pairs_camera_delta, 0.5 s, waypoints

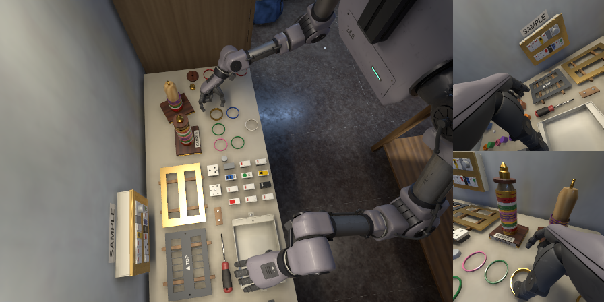R -61 -195 1131, 12 77 63, -98 18 -3, 47, tips 15 4 123, 24 88 124, 5 44 74, -11 40 66, -27 38 59. L 88 317 739, 0 36 93, 95 -28 11, 96, tips 15 12 123, 26 -105 124, 5 -106 125, -16 -106 122, -40 -102 103. Base. Camera 1062, 0 -36 -93

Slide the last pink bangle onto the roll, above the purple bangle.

R: position x=+35 y=+149 z=-11 rotation rx=+2.3 ry=-7.2 rz=-19.2 grip=+1 thumb thumb_x=+0 thumb_y=+0 thumb_z=+0 index index_x=+0 index_y=+0 index_z=+1 middle middle_x=+0 middle_y=+0 middle_z=+0 ring ring_x=+0 ring_y=+0 ring_z=+0 little little_x=+0 little_y=+0 little_z=+0 | L: position x=+0 y=+0 z=+0 rotation rx=+0.1 ry=+0.0 rz=+0.0 | base forward=+0 left=+0 turn_left=+0.0
